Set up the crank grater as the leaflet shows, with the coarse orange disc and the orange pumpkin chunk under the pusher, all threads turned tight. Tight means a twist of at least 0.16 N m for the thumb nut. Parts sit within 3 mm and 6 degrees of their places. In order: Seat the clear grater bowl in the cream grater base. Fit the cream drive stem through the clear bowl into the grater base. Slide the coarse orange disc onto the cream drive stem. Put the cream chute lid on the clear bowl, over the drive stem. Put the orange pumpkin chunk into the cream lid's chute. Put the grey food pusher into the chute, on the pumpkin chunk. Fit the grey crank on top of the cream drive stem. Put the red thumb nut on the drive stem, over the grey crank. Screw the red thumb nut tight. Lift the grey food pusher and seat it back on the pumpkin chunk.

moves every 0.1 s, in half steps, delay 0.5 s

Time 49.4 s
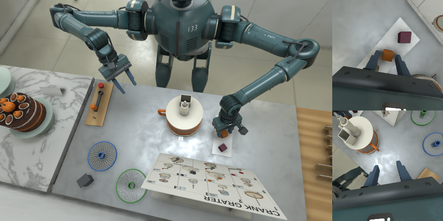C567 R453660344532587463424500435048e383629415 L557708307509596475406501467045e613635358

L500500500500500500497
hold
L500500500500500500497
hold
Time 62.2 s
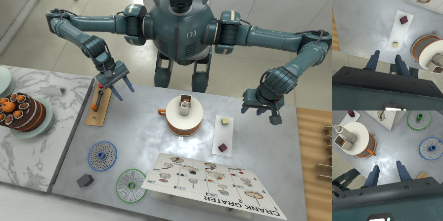C567 R451660333532587463424500435048e381629404 L571663313500600500401500516045e623632361

hold
hold
hold
R498502498500500500520
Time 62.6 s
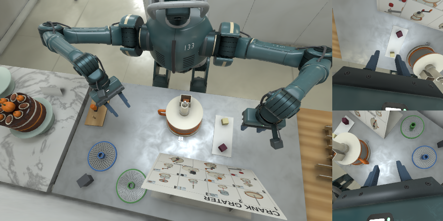C567 R448661319532587463424501435048e378629390 L569664299500600501401500516045e620632348

R488510482
R473520463498500498500
R457534441496500496500
R444542425494500496500
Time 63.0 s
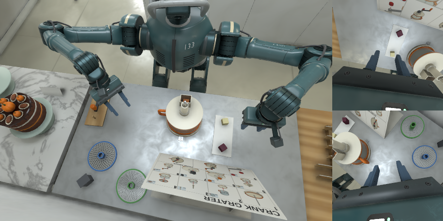C567 R449661320532587463424500435048e378629391 L569663300500600500401500516045e620632348

R438546415494500496500
R436546413494500496500
R436546415494500496500e505520472
R438546415494500496500e509516468
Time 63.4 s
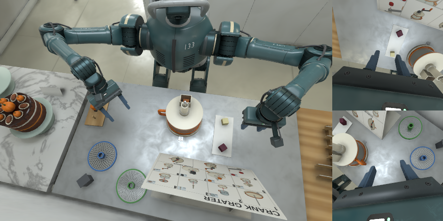C567 R445663315533587462424500435068e378631390 L569663300500600500401500516045e620632348

R438546415494500496500
R438546413494500496500
R438544413494500496500
R440544413494500496500
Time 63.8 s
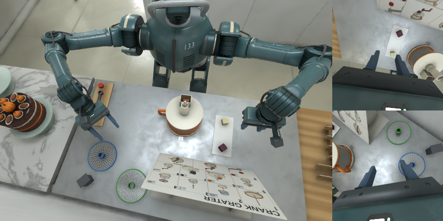C567 R432673298536584459424501434068e377637386 L569663300500600500401500516045e620632348

R440544415494500496500
R440542415494500496500
R448536425494500496500
R459530437
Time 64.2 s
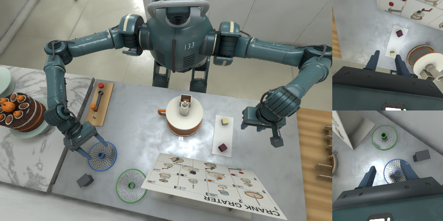C567 R419682280539581456425501434068e380641378 L569663300500600500401500516045e620632348

R471520455496500498500
R483512472
R492504486
hold
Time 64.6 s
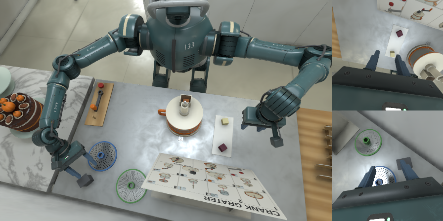C567 R405692261542578453425501434068e390650361 L569663300500600500401500516045e620632348

hold
R500500500
hold
hold
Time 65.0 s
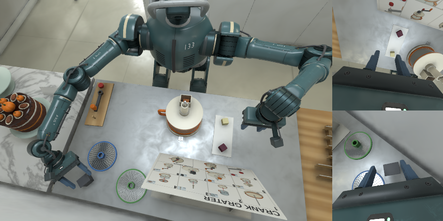C567 R401695254543577452425501434068e398654353 L569663300500600500401500516045e620632348

R498518498
R494536494498502500500
R496546494
R498540498
R502526500
hold
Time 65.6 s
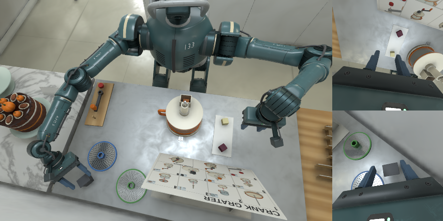C567 R401695254543577452425500434068e399654352 L569663300500600500401500516045e620632348

hold
R500498500500500500460
R500498500500500500460
R500500500500500500460
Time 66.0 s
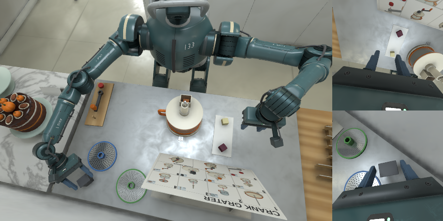C567 R400703253542576451424500435068e400658351 L569663300500600500401500516045e620632348

R500500500500500500460
R500500500500500500490
R500500500500500500490
R500500500500500500490
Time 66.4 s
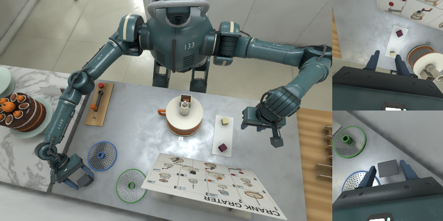C567 R400705253542576451424500435064e400659351 L569663300500600500401500516045e620632348

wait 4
R500476502
R500450506500504502500
R500424518502510502500
R503412534504518502500e443438557
R505404546504522502500e443430567
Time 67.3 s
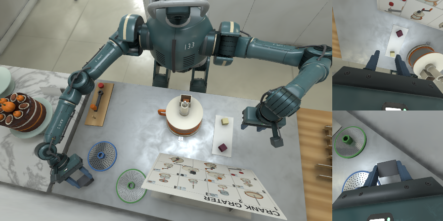C567 R400705253542576451424500435049e400659351 L569663300500600500401500516045e620632348

R505402552504524502500
R507400552504524500500
R507400552504524500500
R507400552504524500500
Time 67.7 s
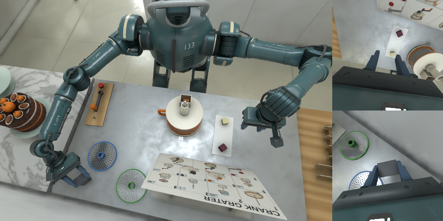C567 R400693256539577450421500438049e393650359 L569663300500600500401500516045e620632348

R505400550504524502500
R505410544502522502500
R505426538500518500500
R505448526500512500500
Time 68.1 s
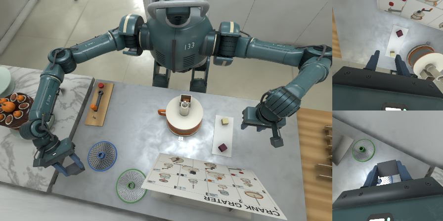C567 R401675265530579446413500451049e386640369 L569663300500600500401500516045e620632348

R502466516502508500500
R502484508
hold
hold
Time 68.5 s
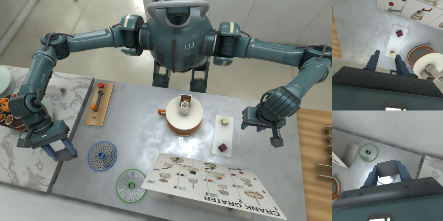C567 R402655275520580444406500466049e383630378 L569663300500600500401500516045e620632348

hold
hold
B497500500
B487500500
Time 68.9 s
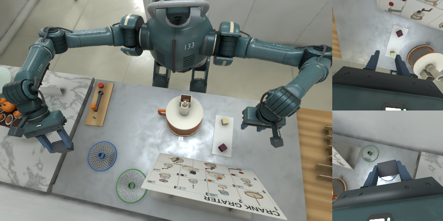C567 R403647280516581443404500473049e383627381 L569663300500600500401500516045e620632348

R500498502 B473500500
B458500501
B447500501
R500498502 B440500501
B438500500
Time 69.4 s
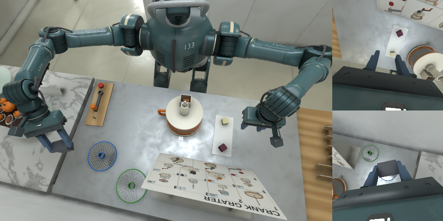C567 R403648280516581443404500472049e383627381 L569663300500600500401500516045e620632348

B440500500
B446500500
B456500501
B470500501
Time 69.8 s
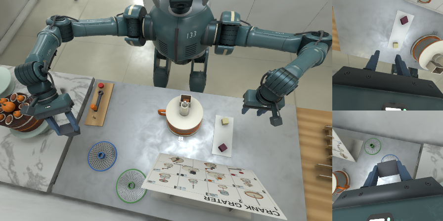C567 R407647298516581443404500472049e386627396 L573663318500600500401500516045e623632364

B485500500
hold
hold
hold
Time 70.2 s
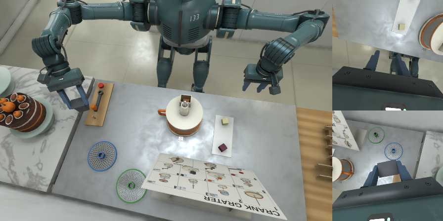C567 R411647322516581443404500472049e391627420 L577663342500600500401500516045e628632388

hold
hold
hold
R520504502500502500500
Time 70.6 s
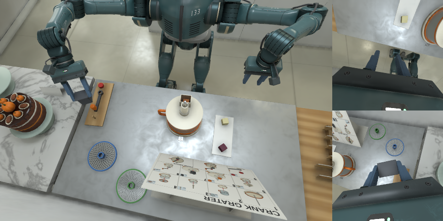C567 R412647327516581443404500472049e392627429 L579663348500600500401500516045e630632397

R544508505500506500500
R572512507498510500500
R590514508498512500500
R600516510498512500500
R602516512500512500500
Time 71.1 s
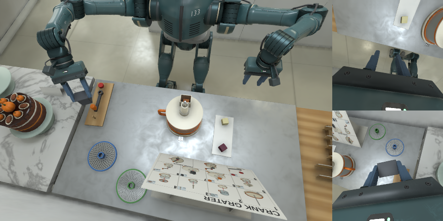C567 R413647327516581443404500472049e392627428 L579663348500600500401500516045e629632396

R602516512500512500500e532468477
R604516510498512500500e537464473
R604518510498514500500e543464467
R604518510498514500500e549466463
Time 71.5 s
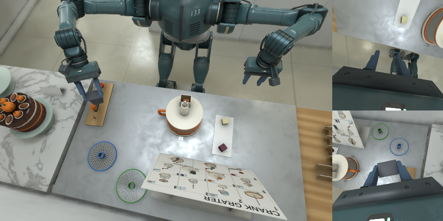C567 R426650328513580442402500478049e393625428 L579663348500600500401500516045e629632396

R602518512498514500500e557468461
R602516512498512498500e563470461
R602516512498512498500e569470461
R604516510496512498500
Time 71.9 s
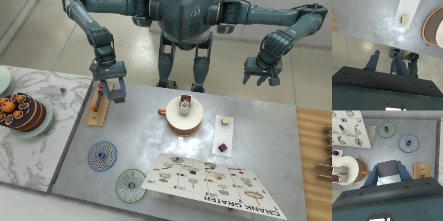C567 R447653331507580440401499487049e399619423 L579663348500600500401500516045e629632396

R604516510496512500500
R602516510496514500500
R602516510496514498500
R600516512496512498500e597486472
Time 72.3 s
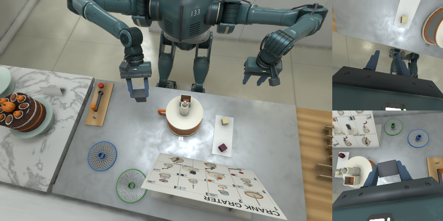C567 R468657333501579439400499497049e411613415 L579663348500600500401500516045e629632396

R586514510498510500500
R568510509498508500500
R546508505
R528506503498502498500
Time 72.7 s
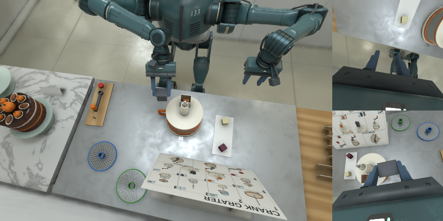C567 R490661335496578438400499506049e428608407 L579663348500600500401500516045e629632396

R514502500
R506500500500502500500
hold
hold
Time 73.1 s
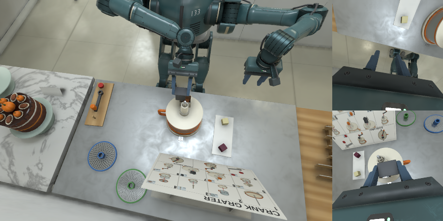C567 R509664338491577437401500514049e448606401 L579663348500600500401500516045e629632396

hold
hold
hold
R500506498502500500500
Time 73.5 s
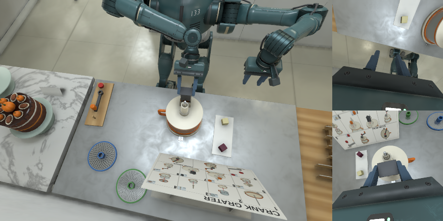C567 R512664338490577436401500515049e450606401 L579663348500600500401500516045e629632396

R500512498
R502516498502500498500
R502518500
R500520500
R500520500
R500520500
R500520500
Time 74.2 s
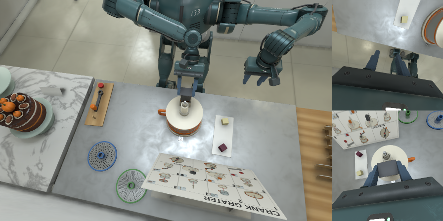C567 R512666338490577437401500516049e450607400 L579663348500600500401500516045e629632396

R500520500
R500518500
hold
R500504500
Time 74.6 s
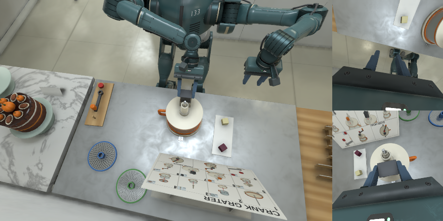C567 R512669338491578438401501516049e450608399 L579663348500600500401500516045e629632396

hold
hold
R500500500500500500517
hold
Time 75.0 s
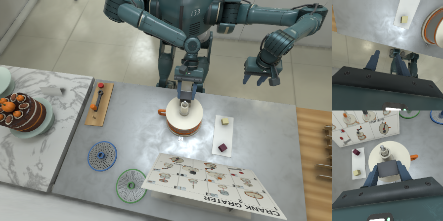C567 R512674338491578438401501516049e450610398 L579663348500600500401500516045e629632396

hold
hold
hold
hold
hold
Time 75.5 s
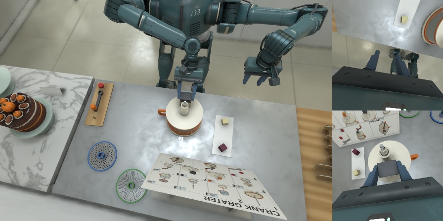C567 R512674338491578438401501516050e450610398 L579663348500600500401500516045e629632396

hold
R502482514
R499466530500500500478
R473464543504500500500
R443476545508500500500e437476531
R413500536510500498500e415490532
R391518528512500500500e401504530
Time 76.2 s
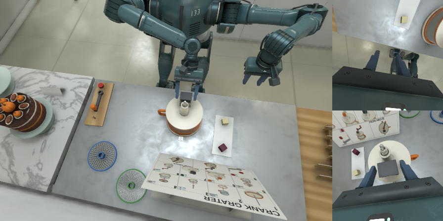C567 R512674338491578438401501516066e450610398 L579663348500600500401500516045e629632396

R388528522514498500500e399518530
R392528522514498500500e401522536
R390528522514500500500
R392526522514500500500
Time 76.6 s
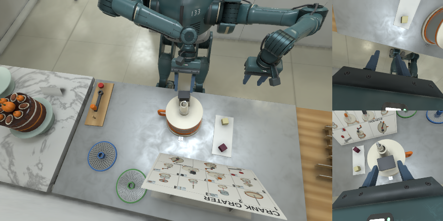C567 R508668345491579439401501515045e444605403 L579663348500600500401500516045e630632396

R392528522514500500500
R392530522512500498500
R392532522512500498500e425540559
R392532522514498500500e433540561
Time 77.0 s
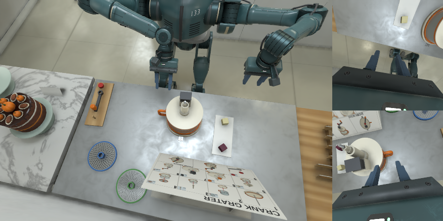C567 R485672350493584446401500514044e423608410 L579663348500600500401500516045e629632396

R394534522514498500500e441544561
R396538522514500500500
R396540522512500500500
R396540522512500500500
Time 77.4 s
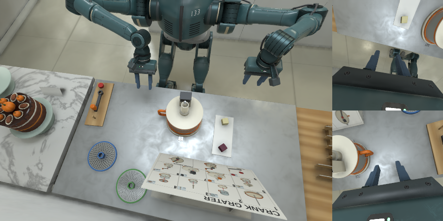C567 R463678355494588454401500514044e404616420 L579663348500600500401500516045e629632396

R396542522512498498500
R398542522514498498500
R396542522514498500500
R398540522512500500500
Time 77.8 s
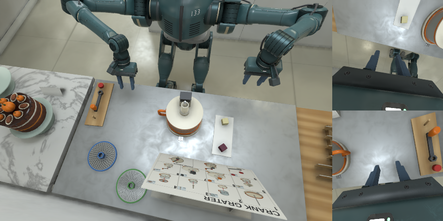C567 R438686360495593463401500513044e389628436 L579663348500600500401500516045e629632396

R412534520510500500500
R430526515508500500500e490534524
R452520511506498500500
R468514507
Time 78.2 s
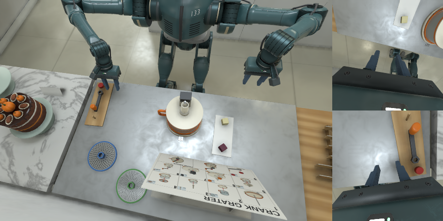C567 R419694364497595470401501512044e383636444 L579663348500600500401500516045e629632396

R484504502502500502500
hold
hold
hold
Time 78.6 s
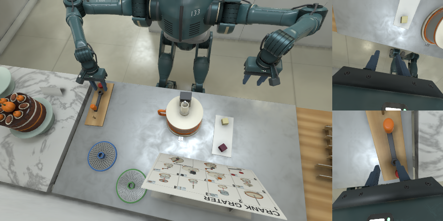C567 R401701367498597477401500511044e381644451 L579663348500600500401500516045e629632396

hold
R500520498
R500538498500502498500
R500548500
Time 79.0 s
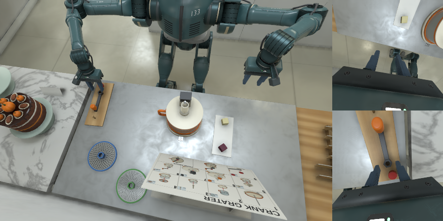C567 R397702368497598479401500511044e380646452 L579663348500600500401500516045e629632396

R500544500
R502528500
hold
R500500500
R500500502500500500460
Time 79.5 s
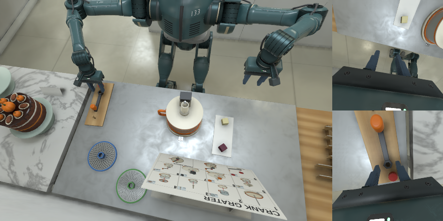C567 R397706368498598479401500511044e380646452 L579663348500600500401500516045e629632396

R500500500500500500460
R500500500500500500460
R500500500500500500466
hold
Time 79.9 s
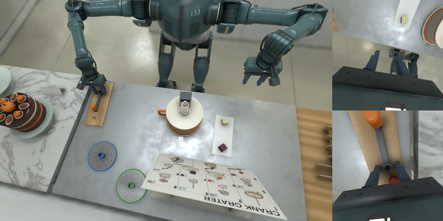C567 R397712368498598479401501512044e380648451 L579663348500600500401500516045e629632396

R500500500
hold
hold
hold
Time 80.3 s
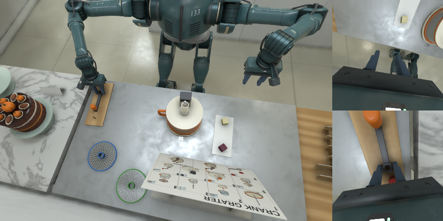C567 R397712368498598479401500512030e380648451 L579663348500600500401500516045e629632396

R504476498
R514454494
R546444483498506500500
R575450473500510500500e513462454
R595452464500512502500
R599454464500512500500
R599456464498512500500
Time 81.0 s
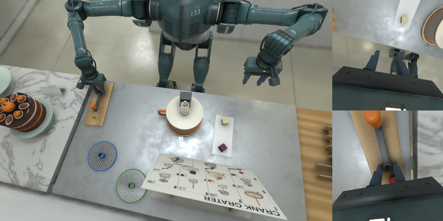C567 R397709368498598479401501512029e380648451 L578663348500600500401500516045e629632396

R599456464498512500500
R599456464500512500500e547452427
R599456464500512498500e555452429
R599456464498512500500e561454431
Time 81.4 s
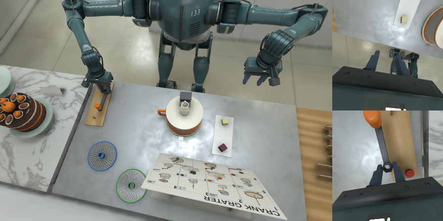C567 R413699362496598480402500519029e383641443 L579663348500600500401500516045e629632396

R599456464498512500500e565460435
R599456464498512500500e571462437
R599456464500512500500e577466441
R599456464500510500500e581470444
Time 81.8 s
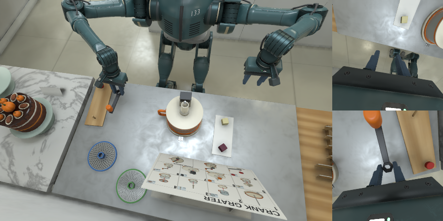C567 R434690355494598480404500527029e391632428 L579663348500600500401500516045e629632396

R599456464498510500500e585472450
R599456464498512498500
R599456466498512500500
R599458466500512500500
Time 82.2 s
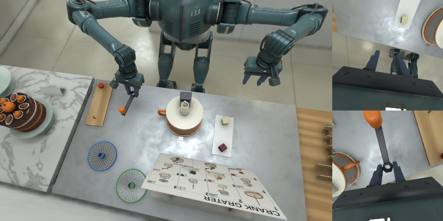C567 R454681348492598481407500536029e404623414 L579663348500600500401500516045e629632396

R599456466498512500500
R599456464498512500500
R597458466498512500500
R587466470498510500500
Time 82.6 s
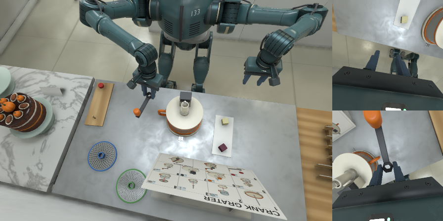C567 R475672341491598481410500543029e422617403 L579663348500600500401500516045e629632396

R572476475498508500500
R550488481498506500500
R530496487
R514500494500502500500
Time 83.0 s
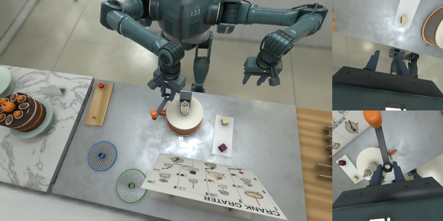C567 R496663334489598483414500551029e444615395 L579663348500600500401500516045e629632396

hold
hold
hold
hold
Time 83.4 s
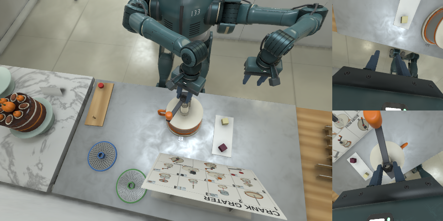C567 R509659329488598483417500556029e465618393 L579663348500600500401500516045e629632396

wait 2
R500504498500502500500
R500508498502502498500
R502514498
R500516500
R500518500
R498518500
